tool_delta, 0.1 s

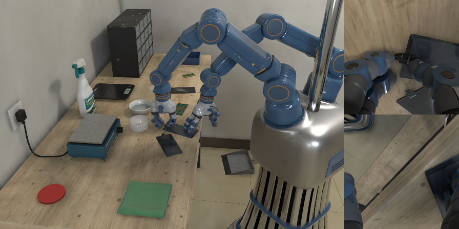R 106 776 1221, -15 99 -8, -85 -17 -51, 115, tips 0 -72 116, 15 72 117, -15 71 117. L -57 761 1228, 3 100 -2, 97 -3 -25, 13, tips 0 18 115, 15 -17 117, -15 -18 117. Camera 784, -2 51 86, 100 3 0

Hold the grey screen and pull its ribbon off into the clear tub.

R501498504503500500491t500500500i501491503m500493503 L500499504500500500501t500501501i500500500m500500500
